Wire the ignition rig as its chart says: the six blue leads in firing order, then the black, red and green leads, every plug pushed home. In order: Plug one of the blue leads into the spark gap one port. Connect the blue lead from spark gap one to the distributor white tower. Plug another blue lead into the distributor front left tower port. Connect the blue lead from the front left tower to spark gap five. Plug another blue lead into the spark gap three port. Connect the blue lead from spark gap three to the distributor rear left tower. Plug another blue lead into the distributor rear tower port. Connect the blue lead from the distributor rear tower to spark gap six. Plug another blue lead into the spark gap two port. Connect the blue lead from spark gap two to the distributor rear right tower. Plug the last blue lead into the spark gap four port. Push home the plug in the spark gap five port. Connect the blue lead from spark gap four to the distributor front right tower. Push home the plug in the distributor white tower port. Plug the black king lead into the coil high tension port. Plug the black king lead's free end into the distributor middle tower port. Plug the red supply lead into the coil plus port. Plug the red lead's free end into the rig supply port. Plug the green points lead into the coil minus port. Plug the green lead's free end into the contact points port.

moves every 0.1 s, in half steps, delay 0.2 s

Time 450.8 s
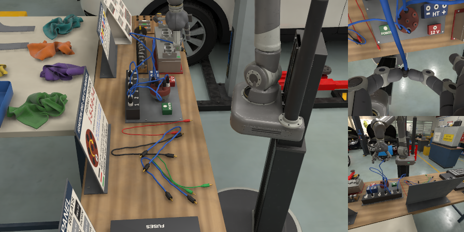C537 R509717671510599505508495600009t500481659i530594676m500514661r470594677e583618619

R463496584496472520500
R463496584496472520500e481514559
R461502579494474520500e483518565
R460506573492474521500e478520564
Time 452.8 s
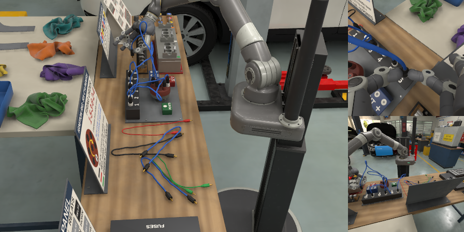C537 R453749711453571448427502569009t500481659i530594676m500513661r470594677e555665686

R499534498t500516489
R501520497t500515490
R500508500t500512492i500497501m500481488r500497501
R500502500t500509494i500496501m500487492
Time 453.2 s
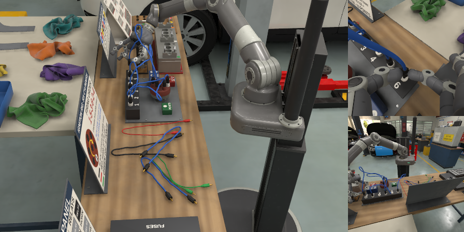C537 R450760709452568445426503567009t500481659i530595676m500513661r470594677e554673690

Rt500508495i500498500
Ri500501500r500501500
Ri500503499r500502499
hold
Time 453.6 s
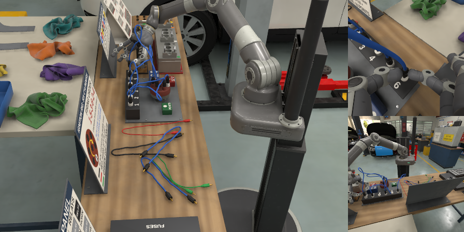C537 R450761709452568445426502568009t500481659i530591677m500514661r470592678e554673690

R503502501500504500500
R503504501499510503500
R504506500499512503500
R504506500499514503500
R502508499498510501500
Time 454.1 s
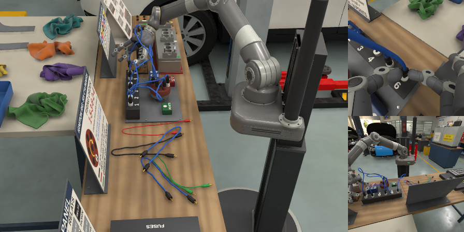C537 R451762709448567447430502571009t500481659i530594677m500514661r470594677e555672690

R502506499
hold
hold
hold
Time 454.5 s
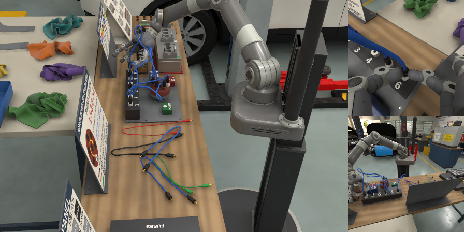C537 R451763709445567449434502575009t500481659i530594677m500514661r470594677e557670691

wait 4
R500502500
R500504500
R500506500
R500508500
R500510500
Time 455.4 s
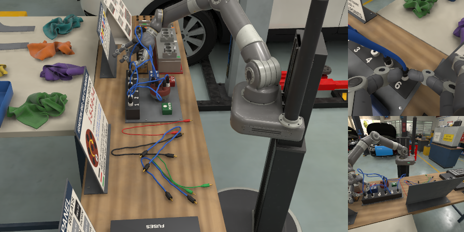C537 R451764709445567449434502575009t500481659i530594677m500514661r470594677e557671691

R500510500
hold
Rt500509495i500501500m500486492r500501500
Rt500511494m500483490
